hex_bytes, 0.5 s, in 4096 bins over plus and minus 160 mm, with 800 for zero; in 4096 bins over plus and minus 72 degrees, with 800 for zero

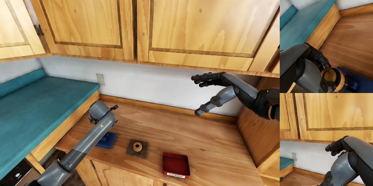R 177 208 304, -65 64 42, 20 -38 90, 96, tips 17 -13 122, 29 106 123, 6 107 125, -18 107 121. L -246 566 507, 1 100 0, 69 -1 -72, 30, tips 17 -24 124, 26 -70 124, 6 -71 125, -13 -42 57. Base. Camera 721, 0 56 83, 100 0 0

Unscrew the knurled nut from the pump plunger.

8008008008008008000008008008008008008008008008008008008007FB7FB7FB8048067D2A057FA8AC8218067A480A8007998197FF80E8007FE800802
